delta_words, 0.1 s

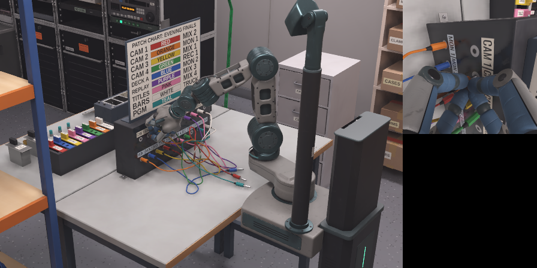R -174 987 2088, -52 73 45, 10 -47 88, 6, tips 0 -16 156, 9 0 153, 0 9 153, -14 0 155. Base. Camera 2016, 0 43 90, 100 0 0

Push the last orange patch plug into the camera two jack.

R left 7 down 1 away 4 tipaway 2 tipleft 3 close 6t500518489i476500483m500476483r529500480
